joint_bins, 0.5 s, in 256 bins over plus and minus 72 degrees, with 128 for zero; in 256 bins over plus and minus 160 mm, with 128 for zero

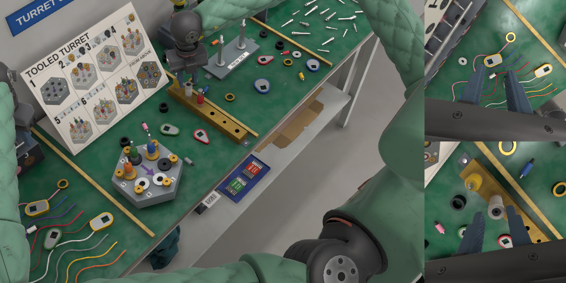R joints 105 26 -105 101 -78 79 -84, 754 17 104, 0 0 -100, -40 -92 0, 32. L joints 121 63 -114 93 104 -93 -27, 784 512 232, 0 0 -100, -82 -57 0, 29. Torso joints 450. Base. Camera -23 643 1198, 42 -40 -82, -67 -74 2

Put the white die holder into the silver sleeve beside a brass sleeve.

125 128 126 128 124 125 129 73 128 128 128 128 128 128 128 68 128 128 128 128
